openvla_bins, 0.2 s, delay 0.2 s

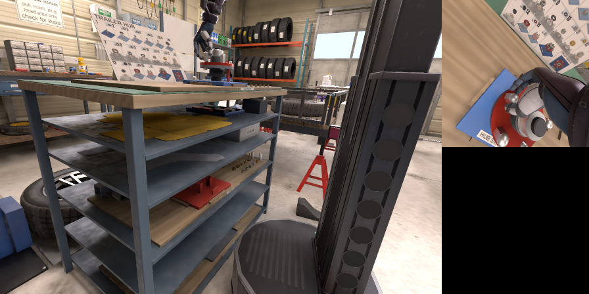R -61 -363 816, 26 96 10, -80 16 58, 27, tips 12 19 104, 20 59 105, 5 58 105, -8 33 49, -18 33 44. Base. Camera 891, 5 -95 -30

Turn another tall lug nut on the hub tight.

128 129 128 129 68 107 100 128 128 128 128 128 128 128 128 128 128 128 129 129 128 128 128 128 128
